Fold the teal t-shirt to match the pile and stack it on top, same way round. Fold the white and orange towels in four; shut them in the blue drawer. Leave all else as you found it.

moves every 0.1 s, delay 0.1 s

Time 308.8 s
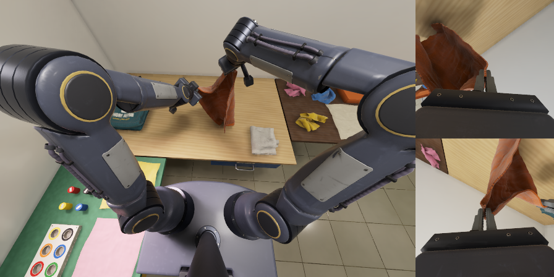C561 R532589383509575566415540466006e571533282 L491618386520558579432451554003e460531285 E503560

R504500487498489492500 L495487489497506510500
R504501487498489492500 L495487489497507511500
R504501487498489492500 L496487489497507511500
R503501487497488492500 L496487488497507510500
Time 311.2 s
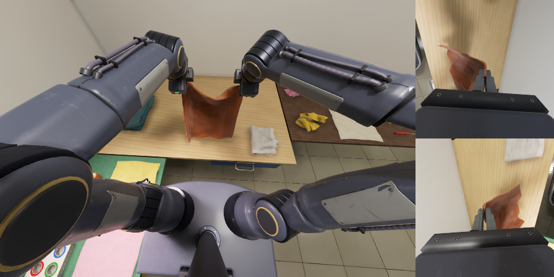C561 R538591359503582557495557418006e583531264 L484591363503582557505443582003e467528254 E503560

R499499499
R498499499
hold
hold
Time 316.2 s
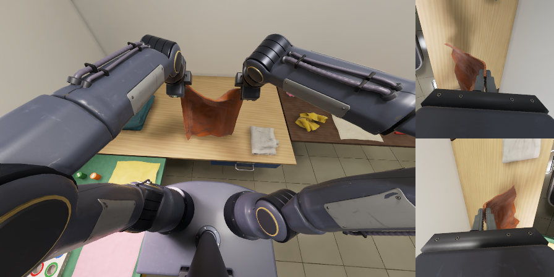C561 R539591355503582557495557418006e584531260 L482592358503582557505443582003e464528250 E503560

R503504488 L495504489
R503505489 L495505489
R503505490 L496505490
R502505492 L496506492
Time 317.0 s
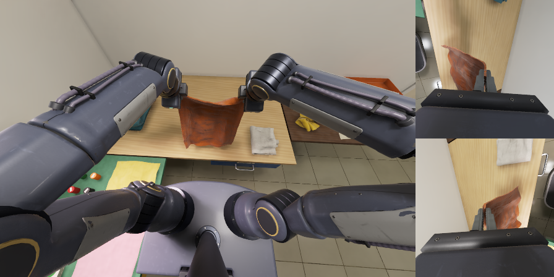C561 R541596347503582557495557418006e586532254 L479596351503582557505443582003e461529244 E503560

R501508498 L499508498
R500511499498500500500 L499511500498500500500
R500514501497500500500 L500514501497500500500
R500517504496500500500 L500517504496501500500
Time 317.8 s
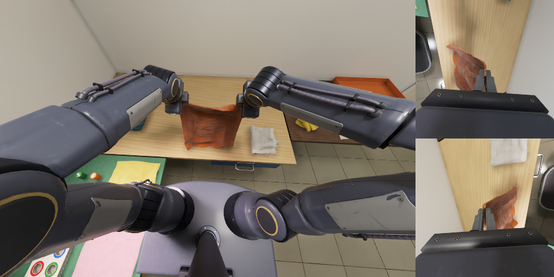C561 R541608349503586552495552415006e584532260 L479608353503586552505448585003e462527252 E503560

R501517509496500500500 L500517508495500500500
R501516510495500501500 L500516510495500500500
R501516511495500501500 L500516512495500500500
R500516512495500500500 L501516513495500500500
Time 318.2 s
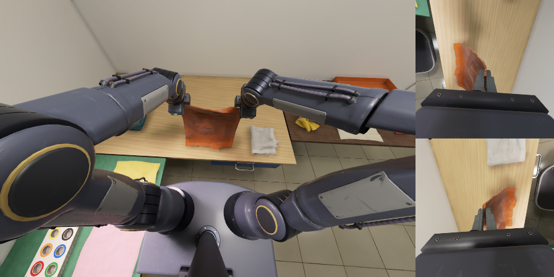C561 R542615353503589546495546411006e582532268 L479616357503589546505454589003e465527262 E503560

R501516513495500500500 L501516513495501501500
R501515514495500500500 L501515514495501501500
R501515515496500500500 L501515514496500500500e514507526
R500515516496500500500 L501515516496500500500
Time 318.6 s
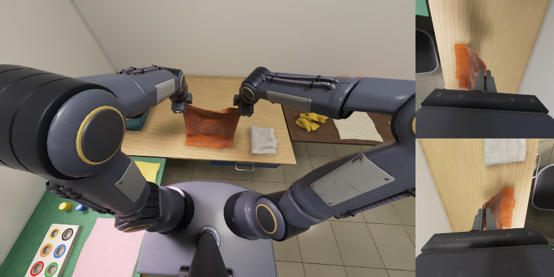C561 R542622359502592539495539408006e580533278 L480623363502592539506460592003e470529272 E503560

R500515517496500501500 L501514517496500500500
R501515519496500501500 L501514519496500500500
R502515520496500500500 L500514520496500500500
R501514521496500500500 L501514521496500500500
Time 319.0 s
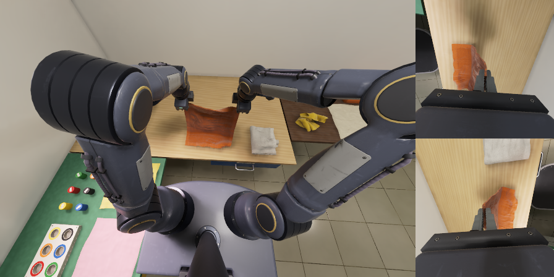C561 R542629367501594534494534406006e578537288 L480629370502594534506466594003e475533284 E503560

R501513521496500500500 L501514520496500500500
R501513520496500500500 L501514520496500500500
R501513520496500500500 L501514520496500500500
R501513520497500500500 L501513520496500500500
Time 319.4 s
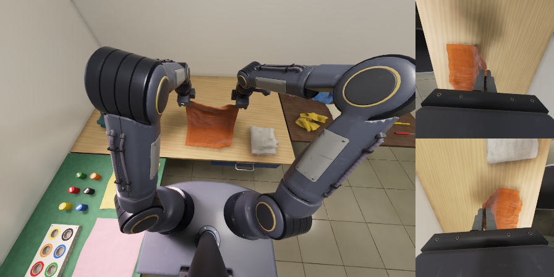C561 R543636376502596527494527404006e576544301 L481636380502596527506473596003e478540298 E503560

R501513519498500500500 L501513519497500500500
R500512519498500501500 L500512519498500500500e508518522
R501512519498500501500 L501512518498500500500e508518522
R501512519498500500500 L501512519498500500500
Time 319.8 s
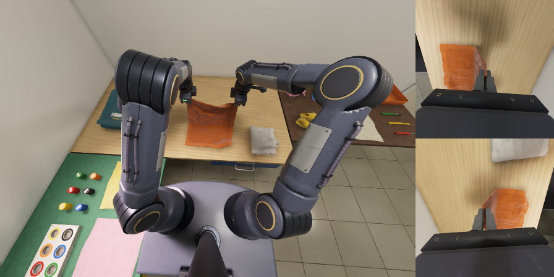C561 R543641384501597523494523403006e575548308 L481641388502597524506476597003e480545305 E503560

R501512518498500500500 L501512518498500500500
R501512518498500500500 L500512518498500500500
R501511518498500500500 L501511518498500500500
R501511518498500500500 L501510518497500500500
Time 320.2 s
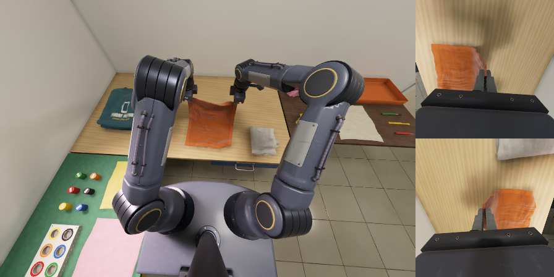C561 R544646392501598520494520402006e574555315 L482647395502598520506480598003e481552314 E503560

R501510516498500500500 L501510516
R501505509 L500506509499500500500
R500501503
hold
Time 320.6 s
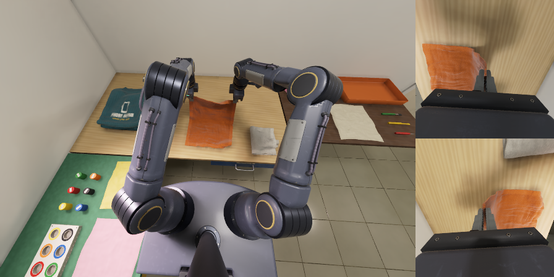C561 R544651398501599517494517402006e572562321 L482651402501598517506483598003e481559320 E503560

hold
hold
hold
hold
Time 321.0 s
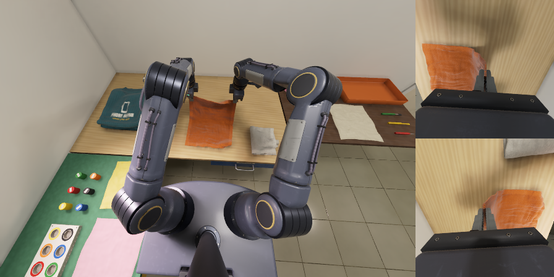C561 R544650398501598517494517402006e572562321 L482651402501598518506482598003e481559320 E503560

hold
L500499499
hold
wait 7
R500503505502500500500 L499503506502500500500
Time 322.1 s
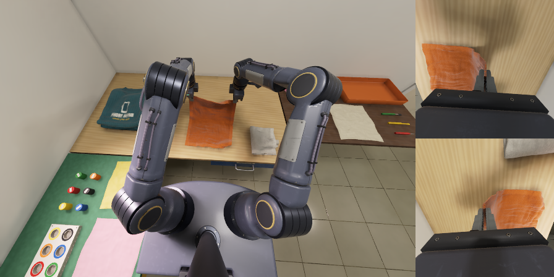C561 R544650398501598517494517402006e572562321 L482651402501598518506482598003e481559320 E503560

R500506511504500500500 L499506512503500500500
R500508515505500500500 L499508515504500500500
R500507515505500499500 L499507515505500500500
R500506514505500499500 L500506514506500499500
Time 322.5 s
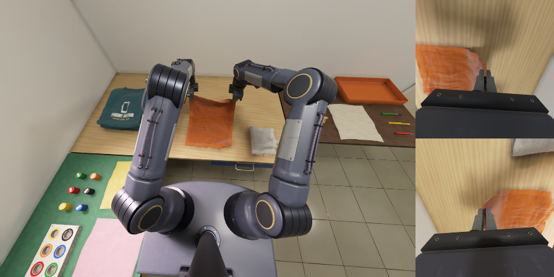C561 R544653403501597522494522403006e571564323 L482653407501598522506478597003e481562323 E503560

R500505514505500500500 L499506513505500499500
R501505514505500500500 L499505513505500500500
R501504513505500500500 L500504513505500500500
R500503512504500500500 L500502513505500500500
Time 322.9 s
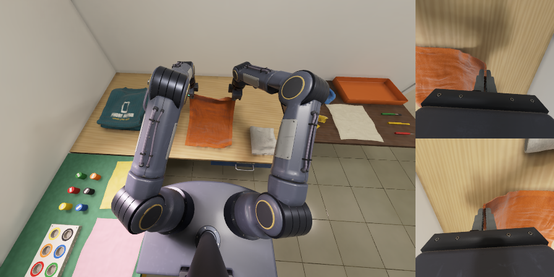C561 R545656410501596529494529404006e570567325 L482656413502596529506471596003e481565325 E503560

R500502512504500499500 L500502512504500499500
R500502512503500499500 L500502512503500499500
R500501512503500500500 L500502512503500500500e503513507
R500502512503500500500 L500501512503500500500
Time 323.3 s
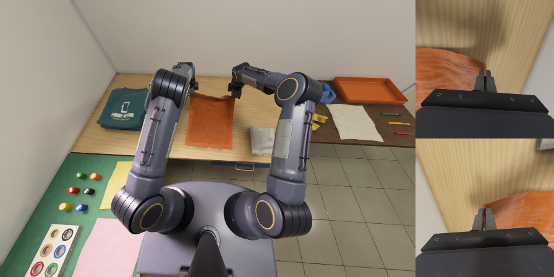C561 R545657415502594533494533406006e568570327 L482657419502594533505467594003e480568327 E503560

R501501512504500500500 L501501512504500500500
R500501511503500500500 L500501512504500500500
R500501510503500500500 L500501511503500500500
R500500511503500500500 L500500511503500500500
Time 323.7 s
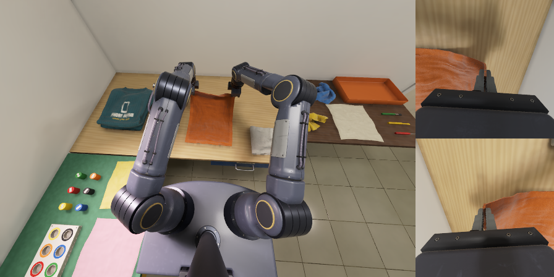C561 R545658420502593537494537407006e567573329 L482658424502593538506462592003e481572329 E503560

R500500511503500500500 L500501510503500500500
R500500511503500500500 L500500510504500500500
R500500510503500499500 L500500511504500499500
R500500509503500499500 L500500510503500499500
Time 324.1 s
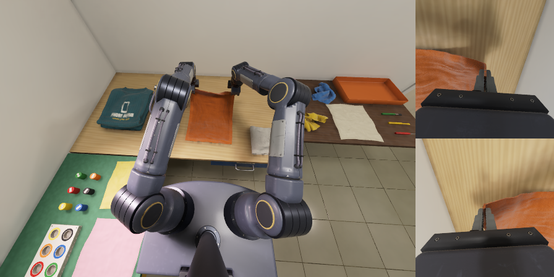C561 R545658425502591541494541409006e566577330 L482659429502591541506459591003e480575331 E503560

R500499509503500500500 L500500509503500500500
R500499505502500500500 L500499505
L500498501
hold
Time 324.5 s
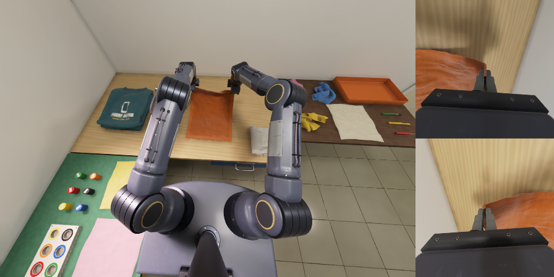C561 R545659428502590543495543410006e565579331 L482659432502590544505456590003e480578332 E503560

hold
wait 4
Le506506501
Le510507500
R500496496 L500496496
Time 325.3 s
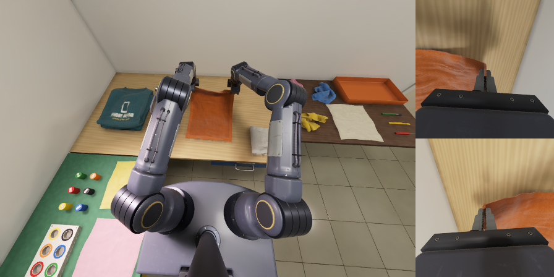C561 R545658428502590543495543410006e565579331 L482659432502590544505456590003e481578332 E503560

R498488487 L497488489
R496482480 L496482482500500500500
R496480477500500500500 L495481479
R497484477 L496483480
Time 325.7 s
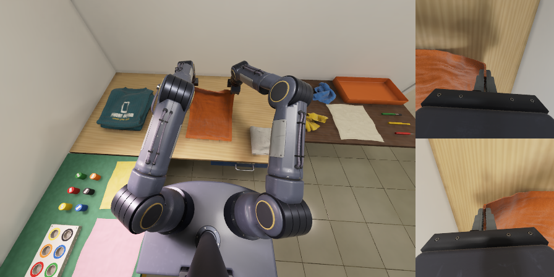C561 R544655424502590544495544410006e566573328 L481655428502590544505456590003e482573329 E503560

R496487478 L495487481499500500500
R496489478 L495488480
R496491479499500500500 L495490480
R497492479 L496492481
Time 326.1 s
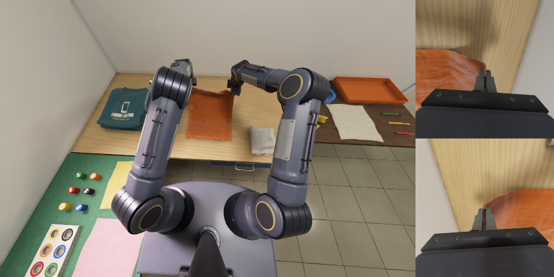C561 R543649415502590543495543410006e567563323 L479650420503590543505457590003e482564324 E503560

R497494479e505489491 L496495481
R497495479 L496496481
R498497480 L497497481499500500500
R497499481 L497498482500500500500
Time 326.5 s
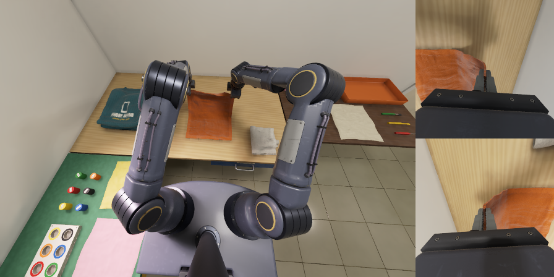C561 R542647407502590543495543410006e569558318 L478647413503590543505457590003e481557318 E503560

R498502482501500500500 L496501482502500500500
R498505482503500500500 L497505483503500500500
R498509482504500500500 L497509483504500500500
R498513483504500500500 L497513483504500500500
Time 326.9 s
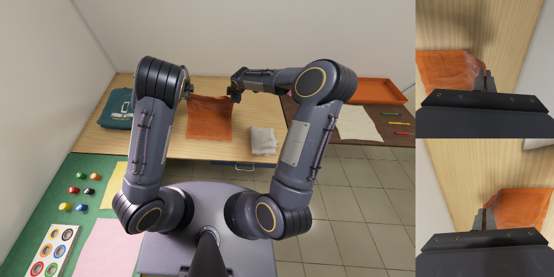C561 R541648400502590544495544411006e569553314 L477648406503590544505456589003e480552314 E503560

R498517483504500499500 L497516483504500500500
R498519483504500499500 L497519483504500500500
R498520483504500500500 L497520483504500499500
R498519484504500500500 L498519484504500499500
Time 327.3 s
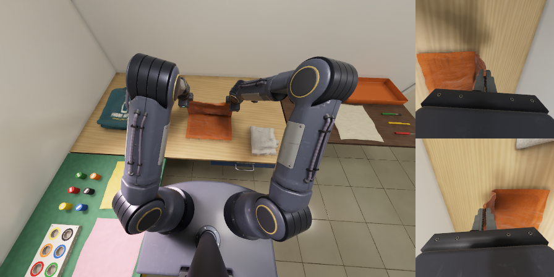C561 R540655393503587550495550413006e563550312 L476655399503587549506451587003e477550313 E503560

R498518484503500499500 L498518484504500500500
R498518483503500499500 L498517483504500500500
R498520481503500500500 L498516483504500500500
R498517481504500500500e402522484 L497515483505500499500
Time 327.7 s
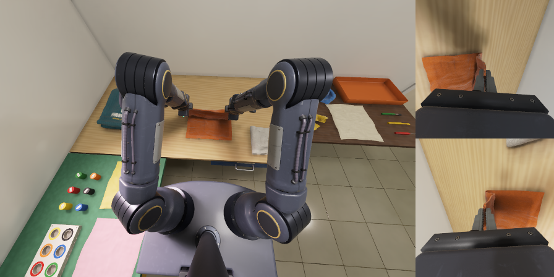C561 R539663387503584554495554416006e547549311 L475663393503584554505446584003e472550315 E503560

R499514482504501499500e408532482 L498516483505500499500
R500512484506501499500e428536485 L498516482505500500500e478507511
R501514484505500500500e447536489 L500516482504500500500
R501515485505500500500e458535490 L499516483504500500500
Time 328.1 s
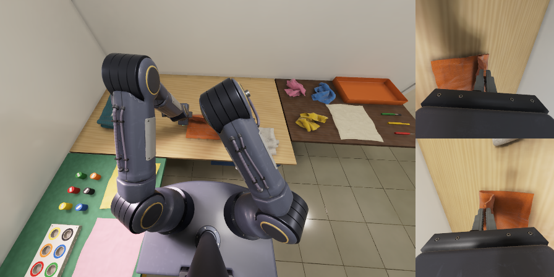C561 R539670380503581558495558419006e513560304 L474669386504580559505441580003e464552318 E503560

R500515485505500499500 L500515484504500499500
R499513486504500499500 L500513486504500499500
R500512486503500500500 L500512487504500500500
R500512487503500500500 L500512487503500500500
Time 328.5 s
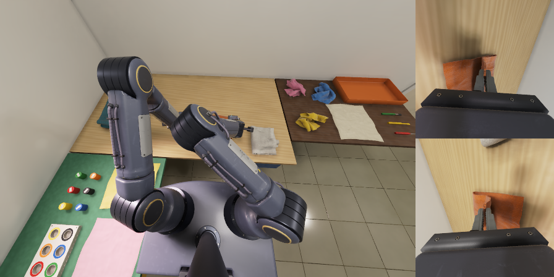C561 R539675374504577564496564423006e497574299 L474676380504577564504436577003e458556323 E503560

R500512488503500500500 L500511488503500500500
R500511488503500500500 L500511488503500500500
R500511489502500500500 L499510490503500500500
R500510490502500500500 L500509491
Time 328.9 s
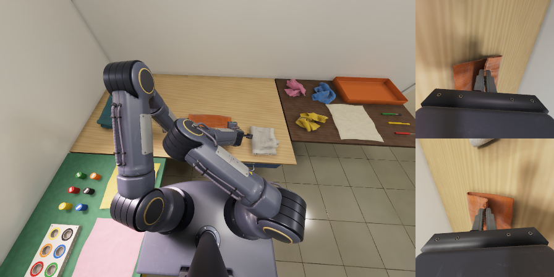C561 R539680369504574567496567426006e490583296 L474681375504574567504433574003e457561327 E503560

R499510491502500500500 L500509491502500500500
R500507492502500500500 L500507492503500500500
R501504495 L500504495
R501501498501500500500
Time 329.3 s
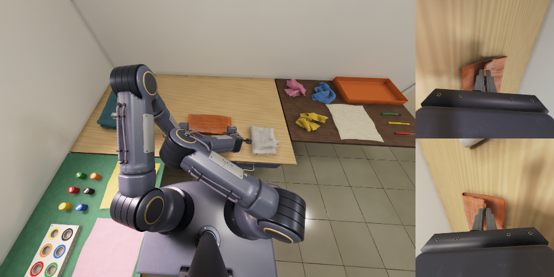C561 R538684366504573569496569428006e486591294 L473685372504572569504431572003e457565330 E503560

hold
hold
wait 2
R501499500
hold
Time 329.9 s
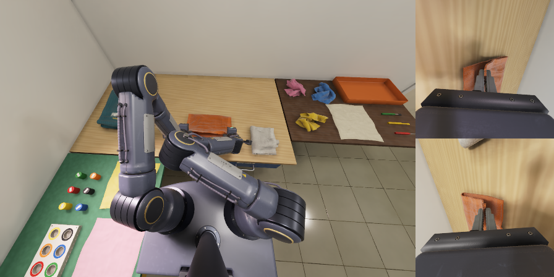C561 R538685365504572569496569428006e485592293 L473685372504572569504430572003e457566330 E503560

hold
hold
R501503500 L501503499
R501506501501500500500 L501506500501500500500
R501507502 L500507501502500500500
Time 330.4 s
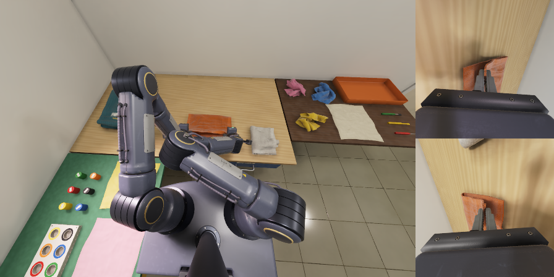C561 R538685366504572569496569428006e485592294 L474685372504572569504430572003e457566330 E503560

R500505501502500500500 L500506501e495510506
R500504501 L500505500e492509506
R500504501 L500503500501500500500e492508504
R501503501501500500500 L500502500502500500500e492507504
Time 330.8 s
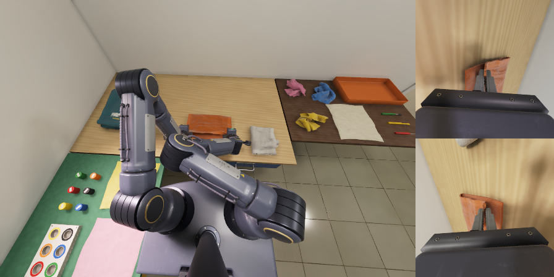C561 R538688367504571571496571429006e485597294 L473689372504571570504429571003e456570333 E503560

R501502500502500500500 Le492507503
L501500500
L501499500501500500500
hold
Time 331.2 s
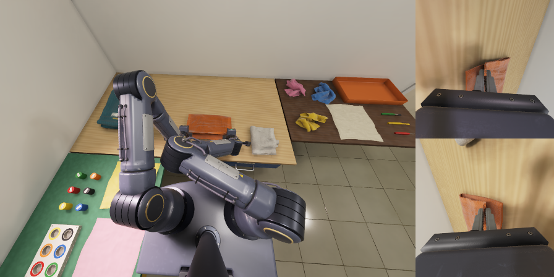C561 R539689367504569572496572431006e484599294 L473690373504570571504428570003e453573334 E503560

hold
hold
R501499498500500500505 L500499498500500500510
R501498498500500500516 L500499498500500500517
R500498498 L500498498
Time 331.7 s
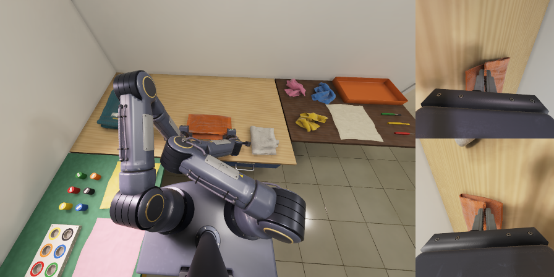C561 R539689367504570572496572431006e484599293 L473690372504570572504428570003e453573334 E503560

hold
hold
L501499499
Le487504501
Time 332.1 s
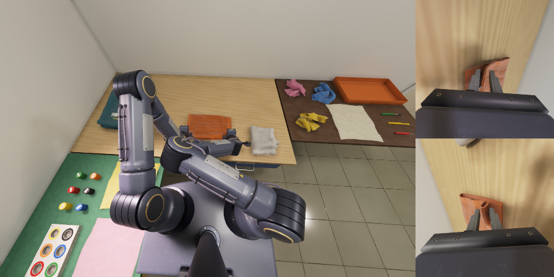C561 R538689367504570572496572431022e484599293 L473689372504570572504428569020e453572334 E503560

Le475507501
Le470510501
R501499499500500500510 L500499499500500500510e471511500
Le478509500
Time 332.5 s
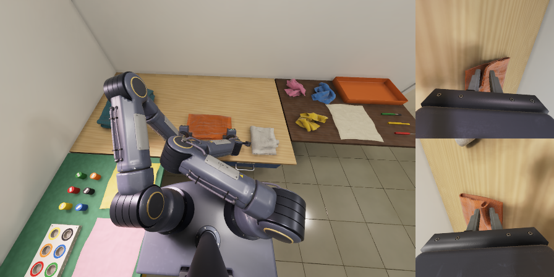C561 R538689367504570572496572431022e484599293 L473689372504570572504428570020e445575334 E503560

hold
R500499499
hold
L501499499
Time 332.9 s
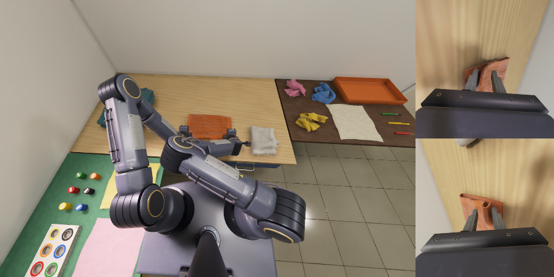C561 R538689367504570572496572430032e484599293 L473689372504570572504428569030e439577334 E503560

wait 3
R501499497 L501499497
R501499494 L501498495
R500498490 L500498490
R500497486 L499497486
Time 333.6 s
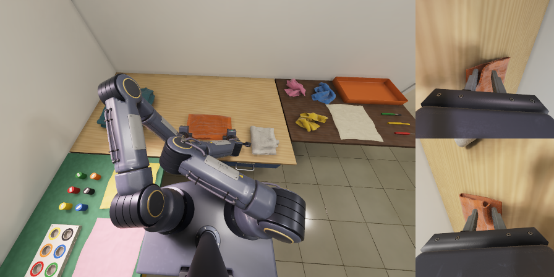C561 R538688365504570572496572431032e484599293 L473689371504570572504428570030e440577334 E503560

R500496483e494501488 L499496483
R499496482e493501486 L500495482e493501499
R499495484e495500488 L500495483e488504499
R500495487500500500503 L499495485500500500503e487503498
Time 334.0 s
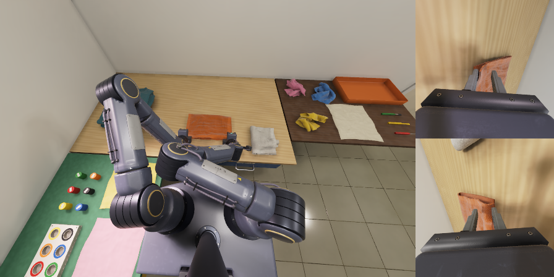C561 R538687359504570572496572431032e481599288 L473687364504570572504428569030e438576334 E503560

R500494491497500500500 L500494487498500500500e492497496
R500493494493500501505 L500492490495500500506
R501490496489500501500 L501489492493500500500
R501488496488500501500 L501487492493500501500
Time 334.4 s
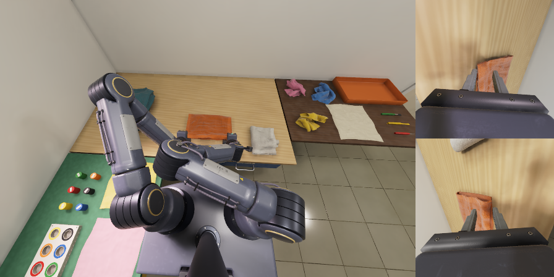C561 R538684355503576565495565424037e484588289 L473684359504574567504432574036e435572330 E503560

R501485497488500501500 L500485492493500501500
R501483497488500501505 L500483493492500501505
R500482497488500501500 L500481494492500501500
R500481497489500501500 L501480495492500501503
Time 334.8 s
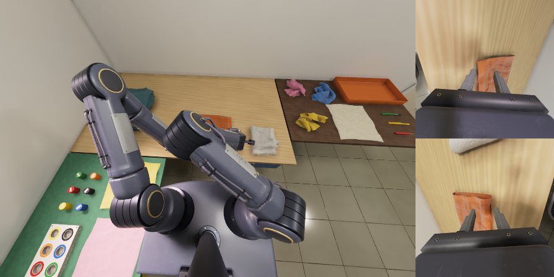C561 R538678355503585553495553415042e495571293 L473679357503580560505440580041e436563325 E503560

R501482497489500500500 L500481496493500500500
R501484498491500500500 L500483497495500500500
R500490497493500501500 L500486498496500500500
R500489499494500501503 L501487498496500501500e505485485
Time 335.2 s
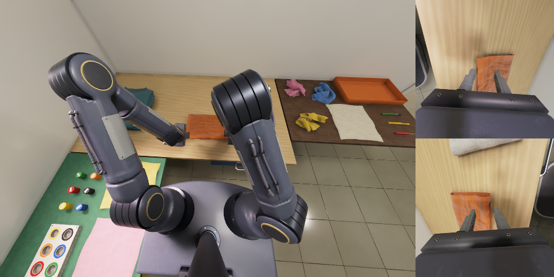C561 R538672354502591541494541409042e521549298 L472671356503585553505447585044e439551316 E503560

R501488501497500500500 L501491499497500500500e503491490
R503489503
L499499499500500500500
hold
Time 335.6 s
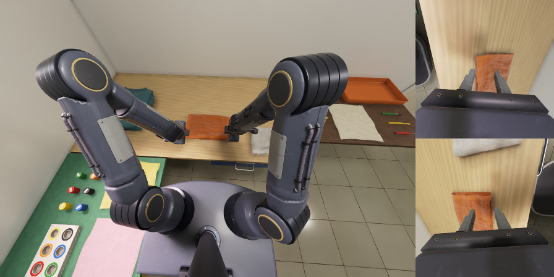C561 R538668354502593537494537407045e547542302 L472669356503587550505450586044e440547311 E503560

hold
R500500499
R500500499
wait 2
B503500500
B514502498
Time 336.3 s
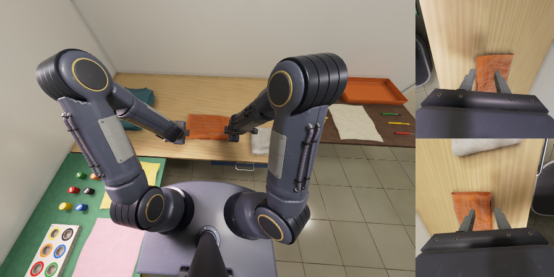C561 R538668354502593537494537407045e547542302 L472669356503587550505450586044e441547311 E503560

B529504496
B541505495
B542505495
B532504496
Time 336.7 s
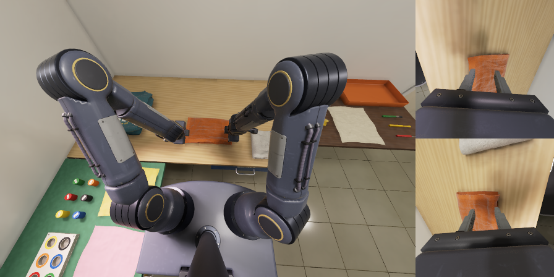C560 R538668355502593537494537407045e547543303 L472669356503586550505450586044e441547312 E503560

B517502498
hold
hold
hold
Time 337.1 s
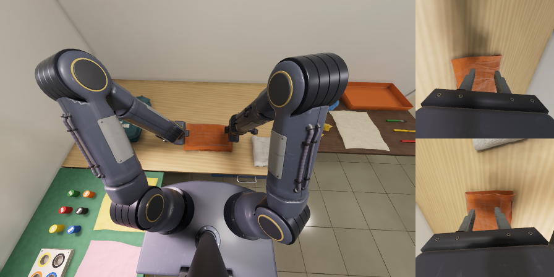C561 R538668353502593537494537407045e547542301 L472669355503587550505450586044e440547310 E503560

hold
L500501501
hold
hold
